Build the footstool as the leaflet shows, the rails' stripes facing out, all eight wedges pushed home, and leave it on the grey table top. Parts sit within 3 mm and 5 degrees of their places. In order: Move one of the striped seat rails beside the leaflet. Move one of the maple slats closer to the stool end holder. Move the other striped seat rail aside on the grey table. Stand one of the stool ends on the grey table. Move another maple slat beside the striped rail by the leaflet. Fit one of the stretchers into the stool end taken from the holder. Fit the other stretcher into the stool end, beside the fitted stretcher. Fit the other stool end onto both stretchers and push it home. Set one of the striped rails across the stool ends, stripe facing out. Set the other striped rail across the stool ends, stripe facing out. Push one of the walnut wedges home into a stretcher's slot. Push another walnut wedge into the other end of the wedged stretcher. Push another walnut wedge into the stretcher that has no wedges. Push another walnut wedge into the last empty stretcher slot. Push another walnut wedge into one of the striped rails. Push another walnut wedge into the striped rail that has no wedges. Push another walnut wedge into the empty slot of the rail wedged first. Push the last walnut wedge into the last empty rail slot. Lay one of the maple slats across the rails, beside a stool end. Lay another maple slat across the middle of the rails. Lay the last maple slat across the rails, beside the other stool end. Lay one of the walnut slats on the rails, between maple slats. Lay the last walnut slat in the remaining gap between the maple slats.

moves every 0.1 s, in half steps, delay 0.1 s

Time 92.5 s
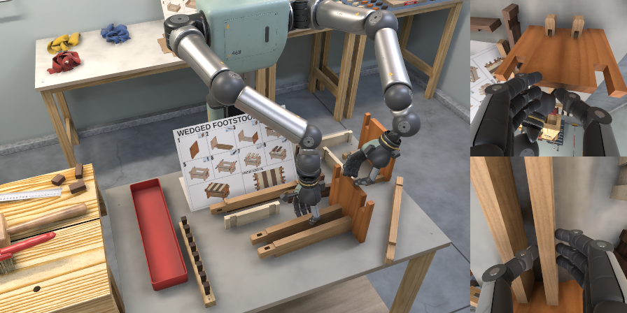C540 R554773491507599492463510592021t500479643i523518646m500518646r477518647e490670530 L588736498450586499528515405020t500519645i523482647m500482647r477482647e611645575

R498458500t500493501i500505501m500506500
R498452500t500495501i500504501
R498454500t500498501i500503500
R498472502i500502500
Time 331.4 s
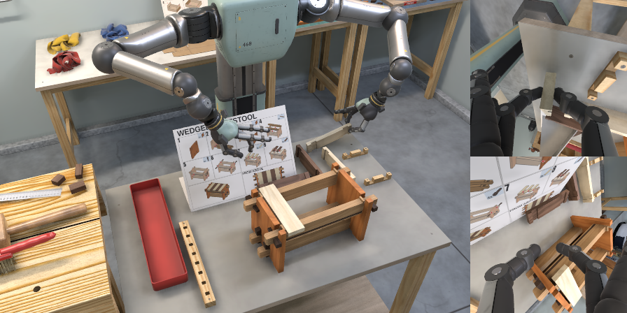C540 R501729526558581505582442500021t500479645i523603629m500518647r477602629e396658560 L609765604450586513533532411009t500514644i523411640m500487645r477416643e654679666

L488472488529492491500e504468424
L489478492525492494500e503462427
L489476492525492494500e499460427
L490476489525492494500e494462426
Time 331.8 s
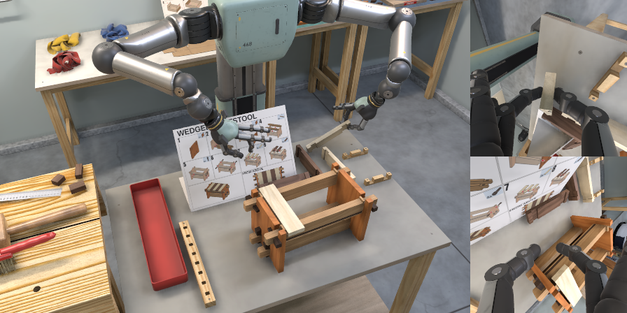C540 R501729526558581505582442500021t500479645i523603629m500518647r477602629e396658560 L607759602454584529541548422009t500514644i523411640m500487646r477416643e655674649

L485472482538484494500e484454401
L480464477553476492500e466446376
L480456473557470491500e456438373
L482454475551468492500e458446397
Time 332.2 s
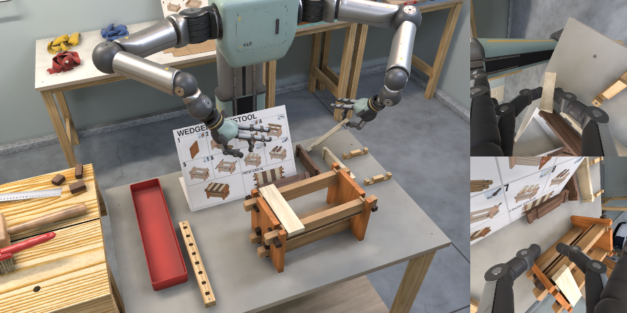C540 R501729526558582505582442500021t500479645i523603629m500518647r477602629e395658560 L604752598454575548553567448009t500514644i523411640m500487646r477416643e651663629

L478434473528470498500e477442455
L469414470501472506500e505444519
L457412456486464512500e525470559
L444426442482454515500e534504576
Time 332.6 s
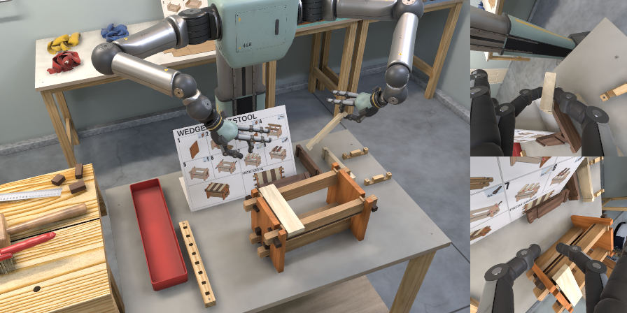C540 R501729525558581505581442500021t500479645i523603629m500518647r477602629e395658560 L597737590442567546562573472009t500514644i523411640m500487646r477416643e647651620

L436442429481448519500e533532580
L433454423479444523500e530548584
L431462420478438528500e524556589
L431470422478436528500e518552578
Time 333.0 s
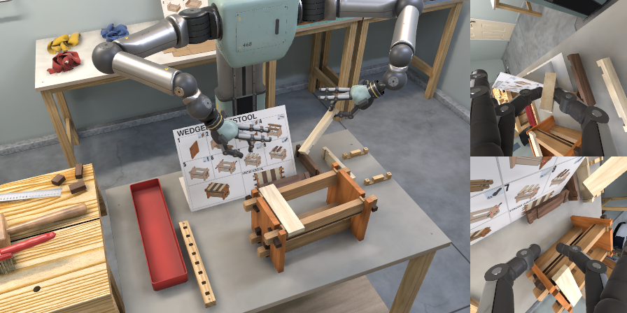C540 R501729525558581505582442500021t500479645i523603629m500518647r477602629e395658560 L583725573422562511560579486009t500514644i523411640m500487646r477416643e654655637

L433478423478438530500
L431484422477438534500
L429494420476438538500
L431500420476440538500
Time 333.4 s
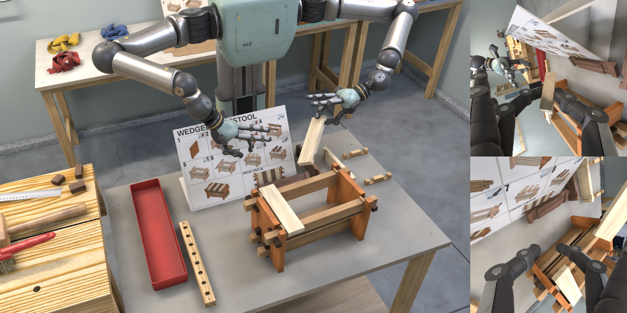C540 R501729526558581505582442500021t500479645i523603629m500518647r477602629e395658560 L567721556416542466545589498009t500514644i523411640m500487646r477416643e656666649

L430510418476442540500
L428518414476444540500e463606435
L430530414478448540500e443624420
L432540416480452538500e416642418
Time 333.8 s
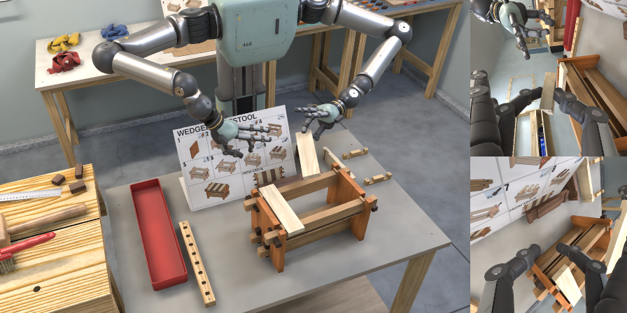C540 R501729525558581505582442500021t500479645i523603629m500518647r477602629e396658560 L552723536429511430518598497009t500514644i523411640m500487646r477416643e651683642

L443546422483458531500e402636430
L457546432486468525500e400614445
L475542443489478518500e417582460
L493538457492484511500e437554473
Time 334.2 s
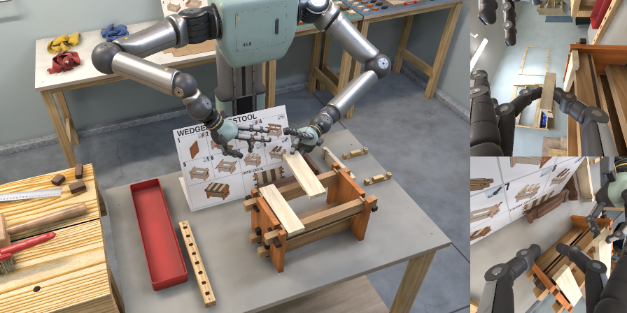C540 R501729525558581505582442500021t500479645i523603629m500518647r477602629e396657560 L540732519449489415498599488009t500514644i523411640m500487646r477416643e633709627

L504522475
L503508493
hold
hold
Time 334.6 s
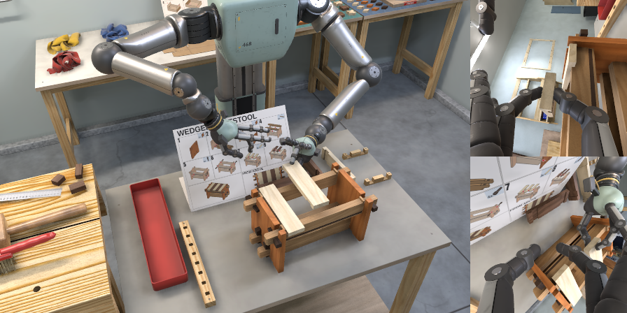C540 R501729525558581505581442500021t500479645i523603629m500518647r477602629e395657560 L540736514454485413495599485009t500514644i523411640m500487646r477416643e625716623

hold
hold
hold
L502500502
hold
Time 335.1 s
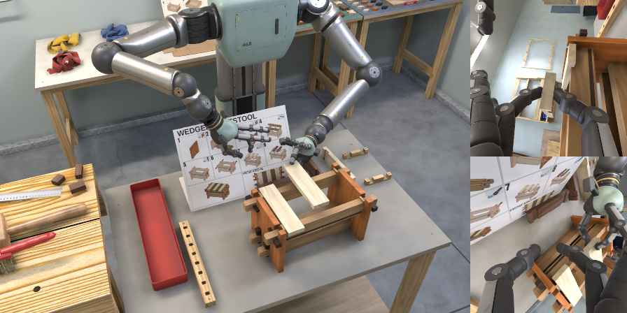C540 R501729525558581505581442500021t500479645i523603629m500518647r477602629e395657560 L540736514454485413495599485009t500514644i523411640m500487646r477416643e625716623

L503498504
hold
hold
L510514488498498500500
L518530475
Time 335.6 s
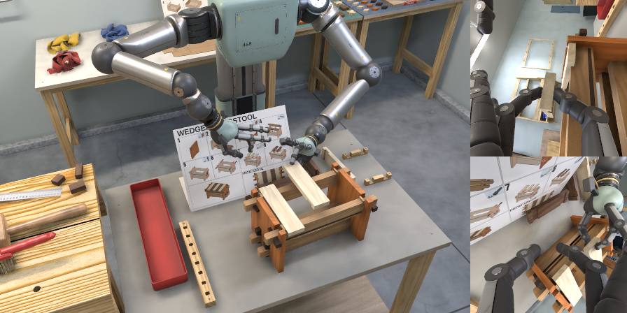C540 R501729525558581505581442500021t500479645i523603629m500518647r477602629e395657560 L541737514454485413495599485009t500514644i523411640m500487646r477416643e625716623

L516530475498498500500
L512520484
L505510493
L504506497
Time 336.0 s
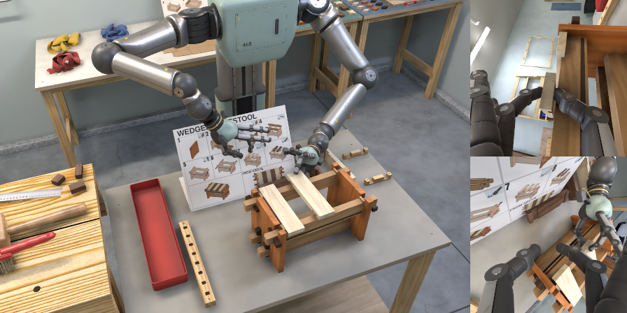C540 R501729525558581505581442500021t500479645i523603629m500518647r477602629e395657560 L544743509455484412495599485009t500514644i523411640m500487646r477416643e621719622

hold
hold
hold
L501498504t500486494m500524488r500498499
Lt500501500m500501500r500499500
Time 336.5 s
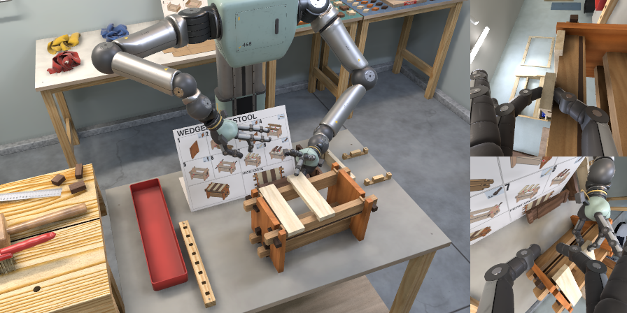C540 R501729525558581505581442500021t500479645i523603629m500518647r477602629e395657560 L544743508455484412495599485009t500514644i523411640m500487646r477416643e620719622

Lm500499500
L501498504
Lt500500499m500500499r500501500
L501498506t500501500i500499499m500500499r500499500
L496498515t500503500i500498498m500498500r500498499
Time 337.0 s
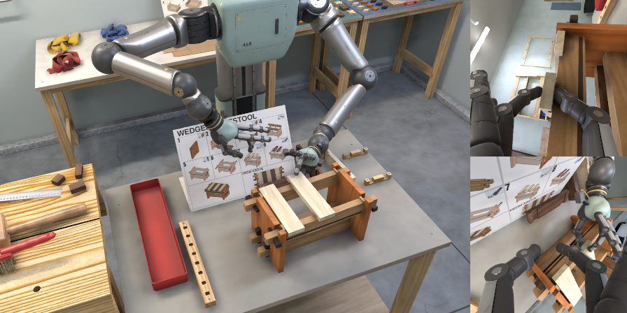C540 R501729525558581505581442500021t500479645i523603629m500518647r477602629e395657560 L544743509455484412496599484014t500516644i523411640m500485646r477416643e620719622

L492498526m500497500r500499500
L490494528m500498500r500498499
L492490526i500496498r500494496
L495482517i500493495r500490493
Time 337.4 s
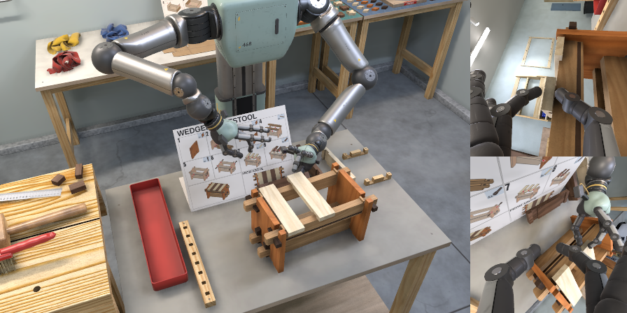C540 R501729525558581505581442500021t500479645i523603629m500518647r477602629e395657560 L542743513455484412496599484019t500519644i523410639m500482646r477414642e621720624

L499474506t500501501i500491493m500499501r500492494
L503478495i500492494r500495496e506488489
L507490491t500501501r500494495
L508496489i500497498r500493494
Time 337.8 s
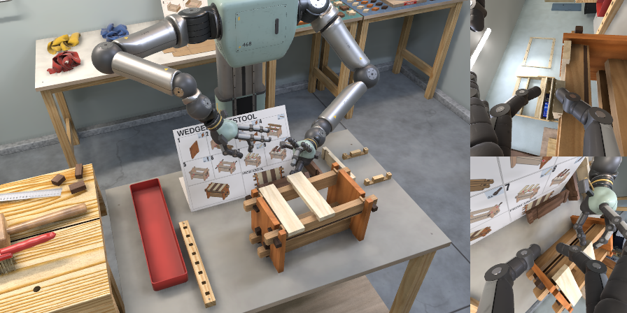C540 R501729525558581505581442500021t500479645i523603629m500518647r477602629e395657560 L541739514455484412496599484021t500520644i523401632m500481647r477405636e623718624

L507498491r500494495
hold
L506498497
Lt500502501
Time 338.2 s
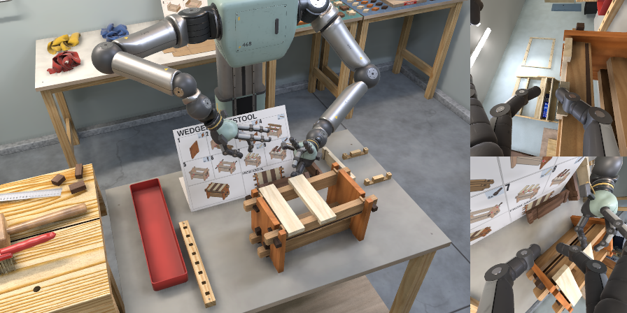C540 R501729526558581505581442500021t500479645i523603629m500518647r477602629e395657560 L542739512455484412495599485021t500519645i523398630m500481647r477398630e623718623

hold
L504498499
L498498511
L492498524t500503501
L486500537t500501500
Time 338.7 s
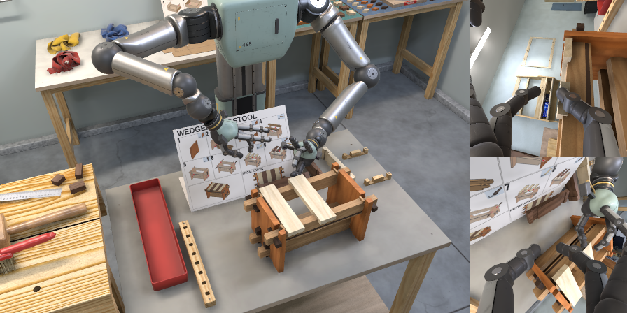C540 R501729525558581505581442500021t500479645i523603629m500518647r477602629e396657560 L541739514455484412495599485022t500521645i523398630m500481647r477398630e623718624

L484498541
L489498530
hold
hold
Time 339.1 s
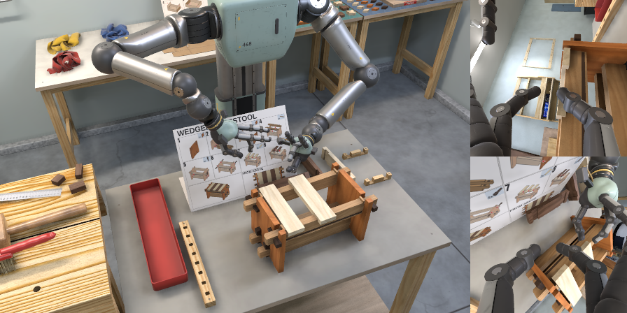C540 R501729526558581505581442500021t500479645i523603629m500518647r477602629e395657560 L539739520455484412496599484023t500521645i523398630m500481647r477398630e624719627

Lr500500499
L502494502
L501474504r500499499
L501454504e517480491
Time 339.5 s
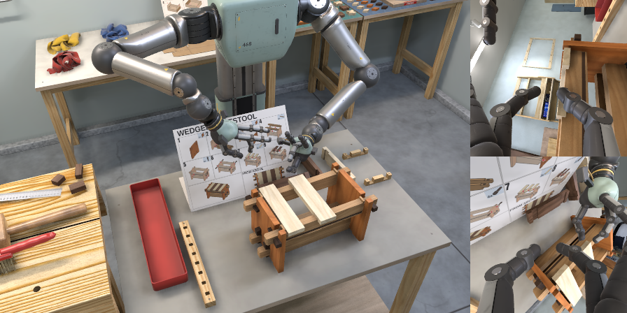C540 R501729525558581505581442500021t500479645i523603629m500518647r477602629e396657560 L539738519455484412496599484022t500521645i523398630m500481647r477399629e624719627

L501442504e521474491
L503438504e519476493
L501442504e517480495
L501452504e514482496
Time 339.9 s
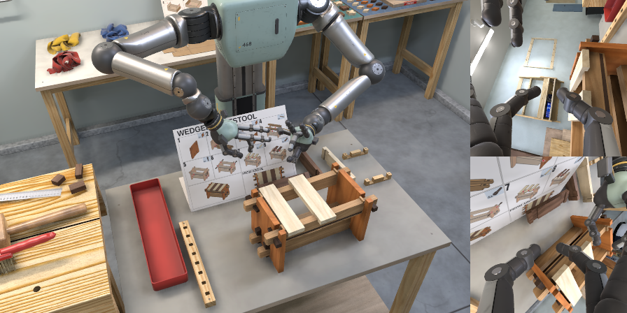C540 R501729525558581505581442500021t500479645i523603629m500518647r477602629e395657560 L539726520455484412495599484022t500521645i523398630m500481647r477397629e628714626

L501474504
L500488502
hold
hold
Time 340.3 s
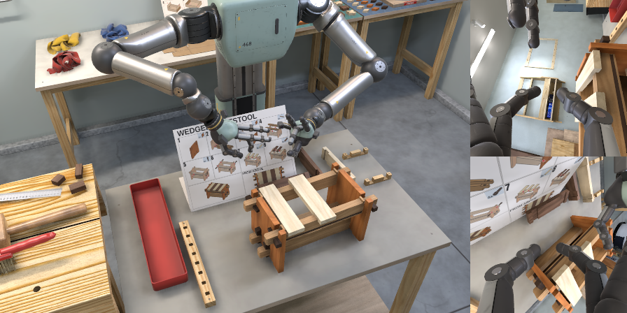C540 R501729525558581505581442500021t500479645i523603629m500518647r477602629e395657560 L539721520455484412496599484022t500521645i523398630m500481647r477397629e630712625

B500500501
B500500510
B500500527
B500500545
B500501556
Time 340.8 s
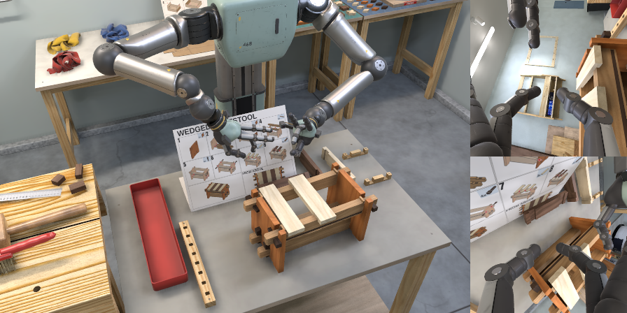C540 R508729525558581508581442505021t500479645i523603629m500518647r477602629e403657551 L546721521460484410496599484022t500521645i523398630m500481647r477397629e632712635

B501501559
B501501558
B500500548
B500500532
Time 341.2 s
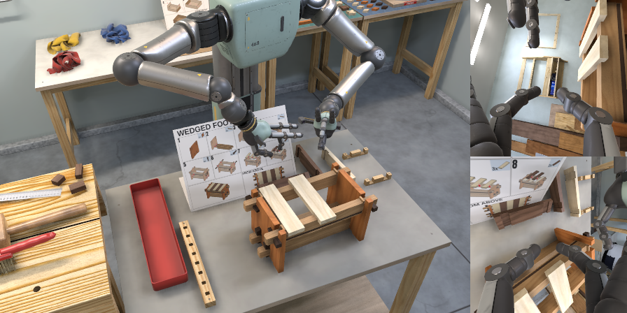C540 R532729527555582518579442519021t500479645i523603629m500518647r477602629e422657536 L570722530476484404499599484022t500521645i523398630m500481647r477397629e634712655

hold
hold
hold
hold
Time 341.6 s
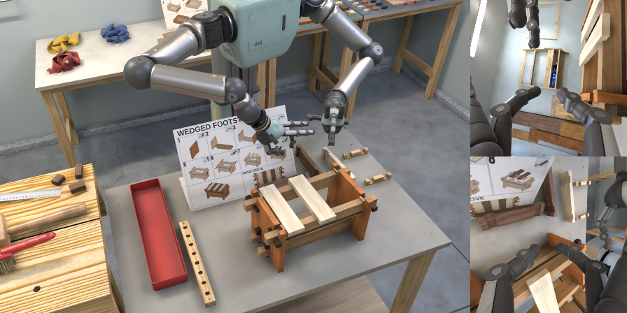C540 R536729528555581520579442522021t500479645i523603629m500518647r477602629e425657534 L574721532480484403500599484022t500521645i523398630m500481647r477397629e634712658

hold
hold
hold
hold
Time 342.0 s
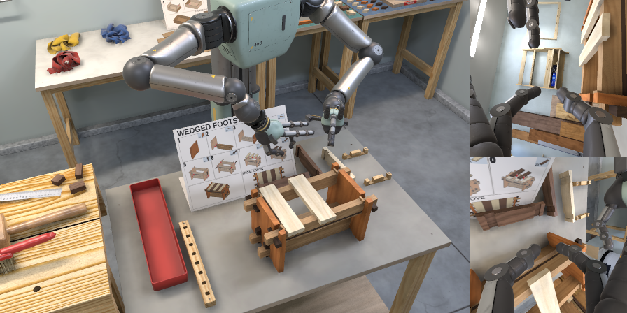C540 R536729528555581520579442522021t500479645i523603629m500518647r477602629e425657534 L574721532480484403500599484022t500521645i523398630m500481647r477397629e634712658

Rt500499500m500502500 L516492524508502499500
R503500506t500498500m500503500 L536486547517506495500
R525506518499500504500 L555480568529510491500
R550516533495498509500 L563476579541514490500
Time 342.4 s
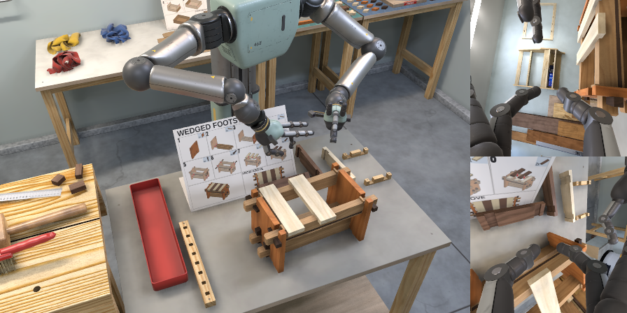C540 R536729528555581520579442521023t500479645i523603629m500520647r477602629e425657534 L577720536478490403501599490022t500521645i523398630m500481647r477397629e639707663

R570526544492496513500 L568474582551518488500e559356594
R581532552490496516500 L570472584556520485500e540354589
R588536555489494520500 L572474586560520484500e520370576
R592536558488494524500 L572476586562520484500
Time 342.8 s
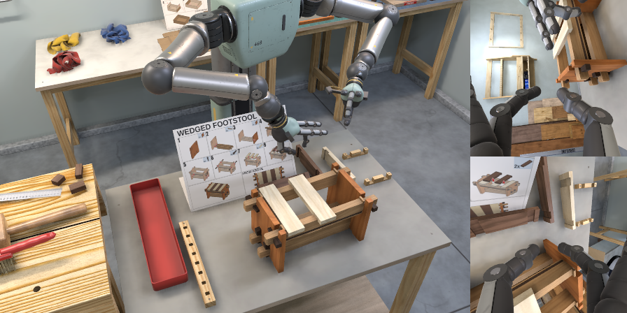C540 R550735536547587517583450526026t500477645i523603629m500521647r477602629e443657525 L592716553467526409511597524023t500521645i523398630m500481647r477397629e651679684

R593538560486492527500e683488489 L572476586562520484500
R593540560486492525500e684490510 L572476584560518484500t500499500
R592540558488492524500 L565474577552514486500
R588542555489494522500 L553478567541512490500
